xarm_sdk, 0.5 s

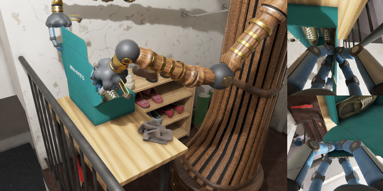R 798 -527 281, 14 32 -94, 79 54 30, 2, tips 0 -11 177, 11 -1 177, 0 11 178, -10 1 177. L 766 -65 252, 9 -66 -75, 62 63 -47, 1, tips 0 11 177, 12 0 178, 1 -10 178, -11 1 178. Base. Camera 1120 840 777, -45 -73 -51, -85 52 1
right.set_servo_cartesian([798.1, -526.5, 281.1, 162.3, -10.4, 127.4])
right.set_gripper_position(11)
right.move_thumb(0.0, -11.4, 176.5)
right.move_index(11.4, -1.4, 177.2)
right.move_middle(0.2, 10.7, 177.9)
right.move_ring(-10.4, 1.2, 177.2)
left.set_servo_cartesian([765.6, -65.2, 252.1, -147.7, 27.8, 151.7])
left.set_gripper_position(4)
left.move_thumb(0.0, 10.7, 177.1)
left.move_index(11.5, -0.4, 178.0)
left.move_middle(0.7, -9.9, 178.3)
left.move_ring(-11.1, 0.5, 177.9)
base.move(0.0, 0.0, 0.0)

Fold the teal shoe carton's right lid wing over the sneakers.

right.set_servo_cartesian([768.1, -514.8, 282.1, 160.6, -16.0, 107.3])
right.set_gripper_position(0)
right.move_thumb(0.0, 9.0, 162.4)
right.move_index(-17.6, 7.6, 156.2)
right.move_middle(0.3, -22.6, 151.6)
right.move_ring(23.6, -1.8, 151.2)
left.set_servo_cartesian([735.4, -82.6, 250.9, -147.7, 27.7, 173.5])
left.set_gripper_position(0)
left.move_thumb(2.0, -14.4, 158.1)
left.move_index(-22.5, 4.4, 152.1)
left.move_middle(-4.3, 30.1, 144.3)
left.move_ring(22.8, -12.0, 152.0)
base.move(0.1, 0.0, 0.0)
